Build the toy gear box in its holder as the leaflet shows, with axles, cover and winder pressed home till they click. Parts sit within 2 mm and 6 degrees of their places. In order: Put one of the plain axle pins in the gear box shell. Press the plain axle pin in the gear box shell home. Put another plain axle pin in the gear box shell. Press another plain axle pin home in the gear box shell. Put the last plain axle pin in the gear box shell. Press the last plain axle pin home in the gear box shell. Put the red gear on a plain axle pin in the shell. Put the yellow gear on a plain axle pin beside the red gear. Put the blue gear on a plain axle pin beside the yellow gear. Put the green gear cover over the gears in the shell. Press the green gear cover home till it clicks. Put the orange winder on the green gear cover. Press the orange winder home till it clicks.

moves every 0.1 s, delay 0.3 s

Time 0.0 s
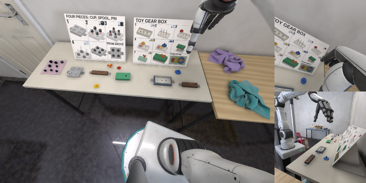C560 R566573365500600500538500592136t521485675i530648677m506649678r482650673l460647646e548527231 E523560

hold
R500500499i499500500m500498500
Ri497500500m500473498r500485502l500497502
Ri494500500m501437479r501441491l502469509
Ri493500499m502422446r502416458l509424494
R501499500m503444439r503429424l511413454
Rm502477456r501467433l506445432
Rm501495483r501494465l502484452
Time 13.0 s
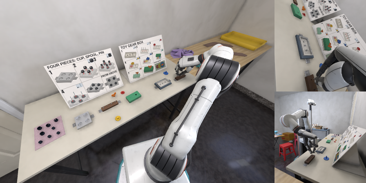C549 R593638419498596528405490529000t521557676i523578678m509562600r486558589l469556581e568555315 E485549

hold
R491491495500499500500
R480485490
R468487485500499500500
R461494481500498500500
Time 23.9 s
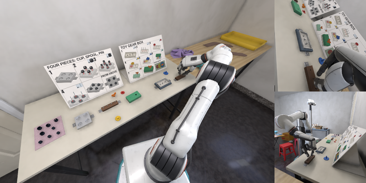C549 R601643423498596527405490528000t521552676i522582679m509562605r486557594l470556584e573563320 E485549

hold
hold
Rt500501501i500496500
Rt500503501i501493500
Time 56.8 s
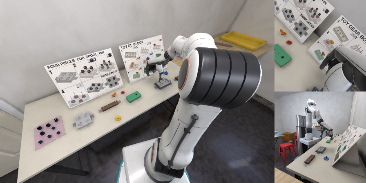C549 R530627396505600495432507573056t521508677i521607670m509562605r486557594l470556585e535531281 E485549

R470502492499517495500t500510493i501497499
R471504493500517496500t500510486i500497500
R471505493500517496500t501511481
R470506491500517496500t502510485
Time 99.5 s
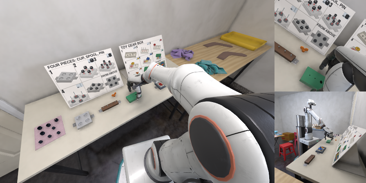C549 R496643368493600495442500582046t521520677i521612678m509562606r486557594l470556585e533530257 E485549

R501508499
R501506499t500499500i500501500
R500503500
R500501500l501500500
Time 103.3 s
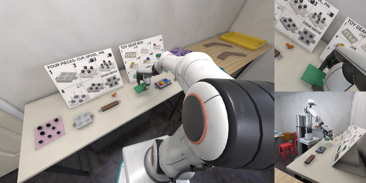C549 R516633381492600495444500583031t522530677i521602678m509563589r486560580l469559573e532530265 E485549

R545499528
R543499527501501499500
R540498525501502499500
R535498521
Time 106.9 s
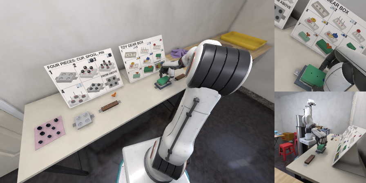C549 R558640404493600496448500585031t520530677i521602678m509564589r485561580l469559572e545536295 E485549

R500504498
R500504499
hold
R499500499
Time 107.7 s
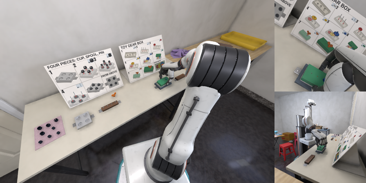C549 R558643404493600495448500585031t520530677i521602678m509564589r485561580l469559572e545536296 E485549

hold
Rt501506499i501494499
Rt500502500i500498500
Rt500499500i500501500
Rt500499500i500501500
Rt500498500i500502500
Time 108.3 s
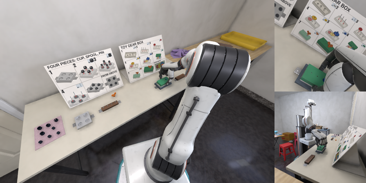C549 R558643404493600495447500585032t521530677i521602678m509564589r485561580l469559572e545536296 E485549

Rt500497500i500502500
Rt500494500i500506500m500499503r500499502l500499502
Ri500507500m500499508r500500505l500500504
Ri500505500m500498512r500497508l500498504
Rm500498510r500499504l501497508
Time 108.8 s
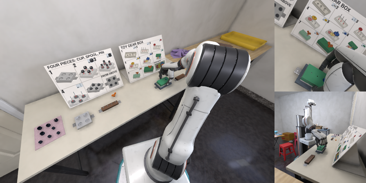C549 R558643404493600496447500585039t521525677i521607678m509563590r485560581l468559573e545536296 E485549

Rm500500508r501496506l501498506
Rm500501505r500498507l501501504
R500498499m500501503r500498505l501500502
R500492499r500500503l501500502
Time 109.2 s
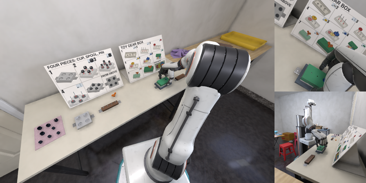C549 R558643404493600496447500585042t521522677i521611678m509561602r486558587l469556581e545536296 E485549

R500487499m500500501r500501501l501498502
R502487496r500501501
R505490492
R508493488
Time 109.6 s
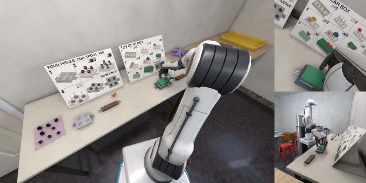C549 R558640403493600496448500585043t521522677i521611678m509562605r486557593l470556584e545536295 E485549

R509498486
R509500486
R508500487
R506501489
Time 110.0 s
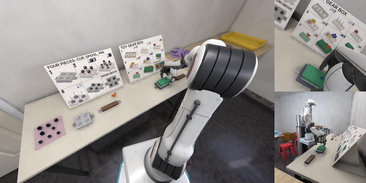C549 R561637399493600496448500585043t521522677i521611678m509562605r486557594l470555584e545535291 E485549

R504503493
R502505497
R500508498
R500511498
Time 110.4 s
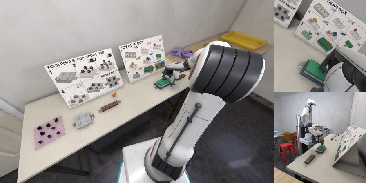C549 R564638395493600496448500585043t521522677i521611678m509562605r486557594l470555584e545534289 E485549

R500515498
R500518498
R500520498i500501500
hold
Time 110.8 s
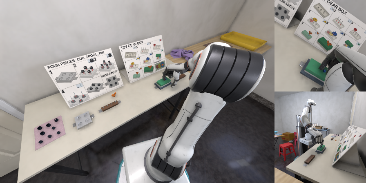C549 R564640395491600498448497585042t521522677i521610678m509562606r486557594l470555584e545534290 E485549

R500519497
Ri500503502
hold
R500517497i500504502
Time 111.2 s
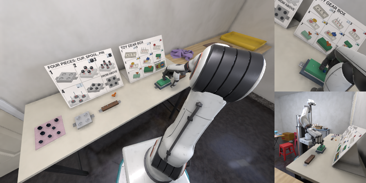C549 R564640396490599500448494585042t521522677i522609677m509562606r486557594l470555584e546534290 E485549

R499510497
R499500497
R499488498i499504501
R498479499
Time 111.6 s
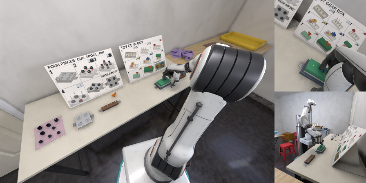C549 R565640396490599500448495585042t521522677i522610678m509562606r486557594l470555584e545534290 E485549

R499482500t501500500i500499500
Ri500497499
hold
R500500499
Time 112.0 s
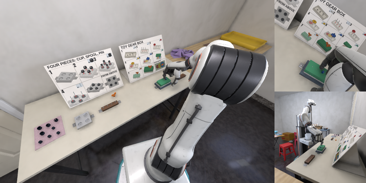C549 R564633394493600496448499585044t521522677i521613679m509562606r486557594l470555584e544533287 E485549

R498499499t500503500i500497500
R487499496500498500500t500509500i500492500
R474500494501496499500t500512500i500488500
R463500492502495499500t500512500i500488500
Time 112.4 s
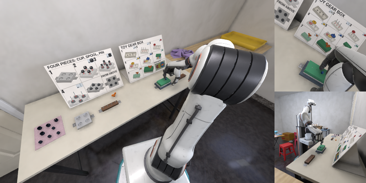C549 R564633394493600496448500585042t522523677i521610678m509562606r486557594l470555584e544533287 E485549

R455500490502494500500t500511500i500488500
R450500488502493499500t500511500i501488500
R450500488502493499500t500511500i501488500
R449500488502493500500t500502499i500497499
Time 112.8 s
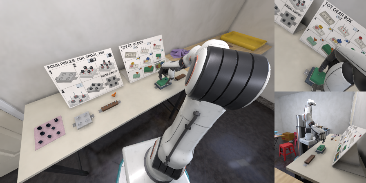C549 R549634391494600497441499581021t522537677i521596678m509562605r486557594l470555584e538532282 E485549

R448500488501493501500t500506498i500493498m500500496r500501497l500501498
R448500488502493501500t500503500i500498500m499500500r500500501l500500501
R449500488502493501500t500503500i500497500m500500499r500500499l501500500
R449500488502492501500t500504499i500496499m500500497r500500497l501500497
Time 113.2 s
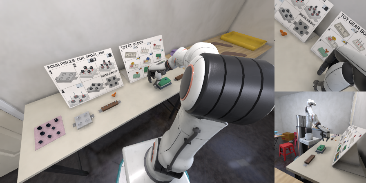C549 R526634387496600499433498574008t522545676i522586677m509562605r486557593l470555584e534530274 E485549

R448500488502492501500t500499500i500501500m500500501r500500501l500500501
R449500488502493501500t500502500i500499500m500500501r500500501l500500501
R448500488502493501500t499498501i499503501m500500503r500500503
R449500489502493501500t500501500i500499500r499500500
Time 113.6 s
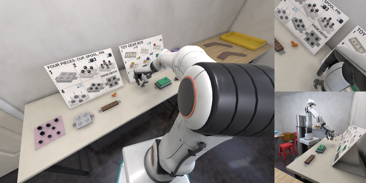C549 R504634382497600501425497566001t522550675i523581677m509562602r486557591l470556582e532530269 E485549

R452501489502493501500t500499501i500502501
R455501490502494502500
R459501491502494502500t500499500
R465501492502495502500r501500500
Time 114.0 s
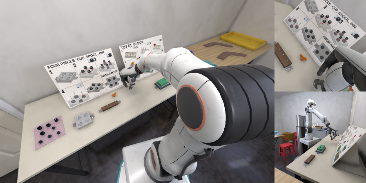C549 R481635378498600504418496557002t522549676i523583678m509562605r485557593l470555584e531530268 E485549

R471502494502496502500
R479505496501497502500
R486508497
R493505498
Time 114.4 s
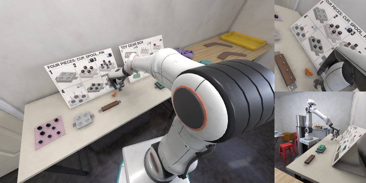C549 R465636374497600506414494551004t522548676i523585678m509562605r486557593l470555584e530530270 E485549

hold
R501499500
hold
hold
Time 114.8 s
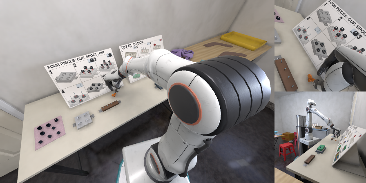C549 R461638374496600506413493549004t522548676i523585678m509562605r486557593l470555584e529530272 E485549

hold
R501499500
R502499501
hold
hold
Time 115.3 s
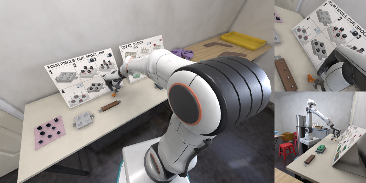C549 R461638374495600506413493549004t522548676i523585678m509562605r486557593l470555584e529530272 E485549

hold
R500504501
R500508502
R500512501
R501513500
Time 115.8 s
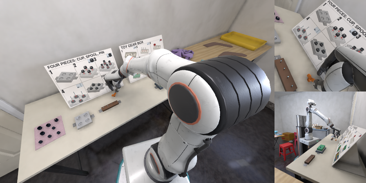C549 R461638374495600506413493549004t522548676i523585678m509562605r486557593l470555584e529530273 E485549

R501511499
R501509499
R501507499
R501505500
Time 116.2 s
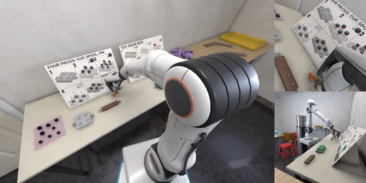C549 R461644375496600506413493549004t522548676i523585678m509562605r486557593l470555584e528530276 E485549

hold
hold
hold
Rt500504500i500494500
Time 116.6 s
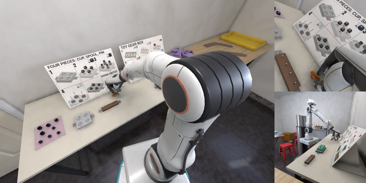C549 R461647375496600506413493549004t522548676i523585678m509562605r486557593l470555584e527531277 E485549

hold
Rt500504500i501494500
Rt500504500i501494500
Ri501494500
Rt499504500
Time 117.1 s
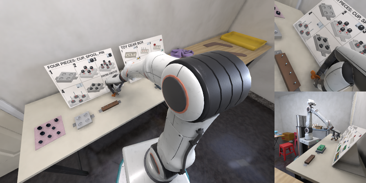C549 R461647375495600506413493549000t522552676i523579679m509562605r486557593l470555584e527531277 E485549

Rt500501499i500496498
Rt500503499i500495498m500500497r500500497l500501498
Rm500499495r500500496l501501496
Rt501504499i501497499r500500496
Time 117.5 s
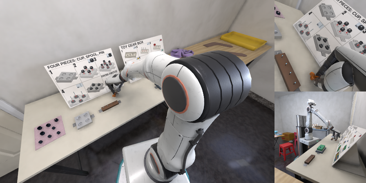C549 R461646375495600506413493549000t521553677i523576679m509562605r486557593l470555584e527531277 E485549

Rm500500496r499501496l500501497
hold
Ri500496499m500501497r499501497l500500498
R500494499
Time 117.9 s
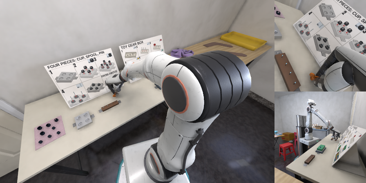C549 R461647375495600506413493549000t521553676i524576679m509561600r486557589l470557580e527531277 E485549

R501485500
R506475502
R515470505500499500500
R528472509
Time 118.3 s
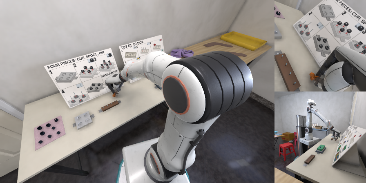C549 R461644375495600506413493549000t521554676i523576679m509562597r486558586l469557578e528530275 E485549

R541480514
R549488517
R551495518499499499500
R552499518
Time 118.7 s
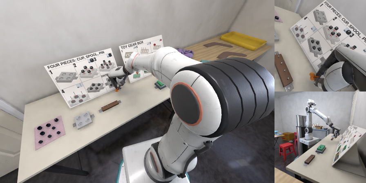C549 R472632379495600507413492549000t521554676i523576679m509562597r486558586l469557578e531530271 E485549

R553499518499499499500
R553499518
R553499518500499499500
R552499517
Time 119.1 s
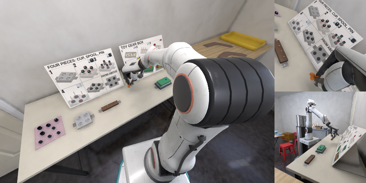C549 R495631386495600507412492547000t521554676i523576679m509562597r486558586l469557578e532530275 E485549

R552499518499499499500
R552499518499499499500
R552499518
R552499517500499499500
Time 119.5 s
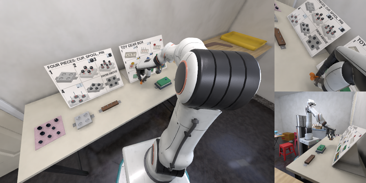C549 R517630394494600507412492546000t521554676i523576679m509562597r486558586l469557578e535532284 E485549

R553499518
R549499517
R544499515499499499500
R539500513
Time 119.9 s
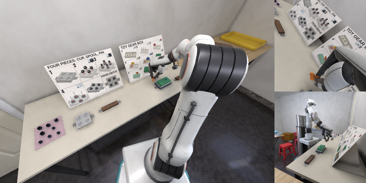C549 R540629401494600506411492545000t521554676i523576679m509562597r486558586l469557578e542536295 E485549

R534500511
R527501509
R521503507501500499500
R513503504
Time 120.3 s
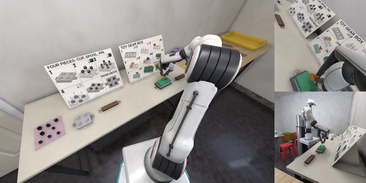C549 R558629407494600505410493544000t521554676i523576679m509562597r486558586l469557578e550541304 E485549

hold
R500499499
hold
hold
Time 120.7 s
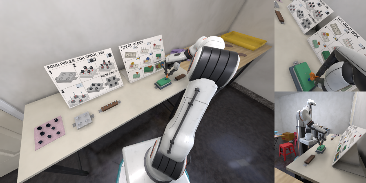C549 R564630409495600506410493544000t521554676i523576679m509562597r486558586l469557578e553543307 E485549

hold
hold
R499499499
hold
R499499498
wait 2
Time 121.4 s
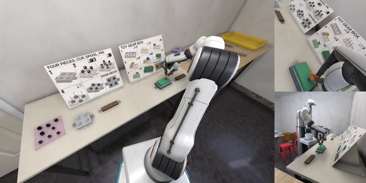C549 R564630409495600506410493544000t521554676i523576679m509562597r486558586l469557578e553543307 E485549

R499502500
R498506500
R499506500
R500504499
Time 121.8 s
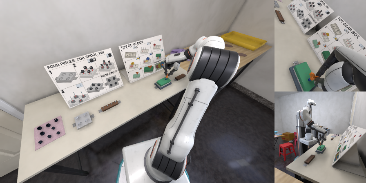C549 R564631409495600506410493544000t521554676i523576679m509562597r486558586l469557578e553543307 E485549

R500502499
hold
hold
hold
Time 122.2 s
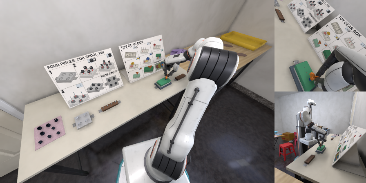C549 R564633409495600506410493544000t521554676i523576679m509562597r486558586l469557578e553543307 E485549

hold
R499500499
R499501499
R499502499
R500502500500501500500
R501503499500507500500
R501503498500513500500
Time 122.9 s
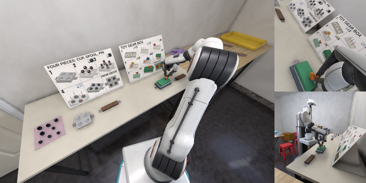C549 R564634409495600506410493544000t521554676i523576679m509562597r486558586l469557578e553543308 E485549

R501502497500515500500
R501500497501516500500
R501500498501516499500
R501499498501515499500
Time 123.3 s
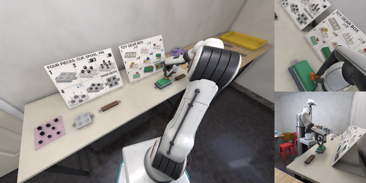C549 R564636409496600506419493558000t521554676i523576679m509562597r486558586l469557578e552541304 E485549

R501499497501515500500
R501499497500516500500
R501498498500516499500
R500498498501515499500
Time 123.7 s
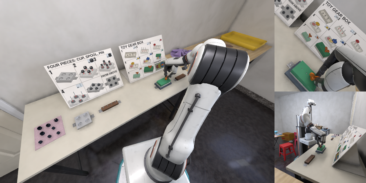C549 R565636409497600507435493576000t521554676i523576679m509562597r486558586l469557578e548537297 E485549

R500499498501509499500
hold
hold
hold
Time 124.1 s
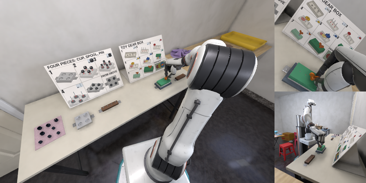C549 R565636408499600508452493587000t521554676i523576679m509562597r486558586l469557578e544535292 E485549

hold
R500499499t501503499i500497499
Rt500501500i500499500
Rt500499500i500501500
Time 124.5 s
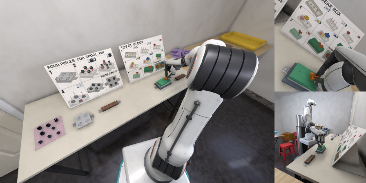C549 R565636409499600508452493587000t521554676i523576679m509562597r486558586l469557578e544535292 E485549

Rt500498500i500501500
Rt500498500i500502500
Rt500497500i499503500
Rt500496500i499506500m500500501r500500501l500500501
Rt500498500i499506499m500500503r500500503l500500502
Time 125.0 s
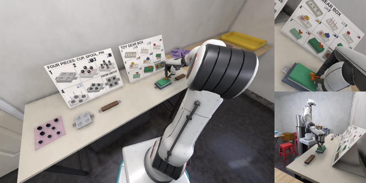C549 R565636408499600508451493587000t521552676i523577679m509562597r486558586l469557578e544535291 E485549

Rt500501500m500498505r500498504
Rt500501500i500502500m500499505r500499504l501500502
Rm500500503r500500503l501500502
Rm500501503r500500503l500500502
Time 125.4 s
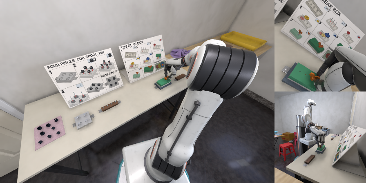C549 R565636408499600508451493587002t521549676i522582678m509562599r486558588l469557580e544535291 E485549

Rr500500503l500500502
Rr500500502
Rl501499502
R500498499
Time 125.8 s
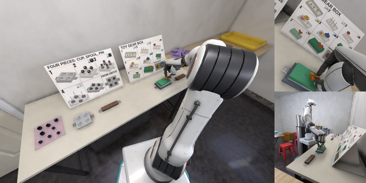C549 R565636408499600508451493587002t521550676i523583678m509562605r486556593l469557583e544535291 E485549

R500494499
R500489499
R499488497
R499490494500500499500
R499494491
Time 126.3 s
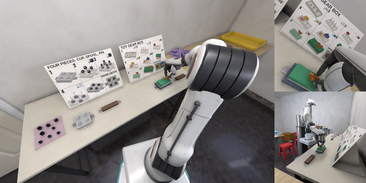C549 R565633408499600508452493587002t521550676i523583678m509562605r486557594l470556584e544534291 E485549

R499497488501500499500
R499501489
R499503492
R500502496
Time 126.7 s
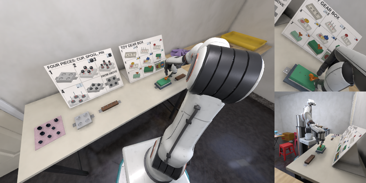C549 R565631405501600509451493587002t521550676i523583678m509562605r486557594l470556584e542533286 E485549

hold
R500499499
hold
hold
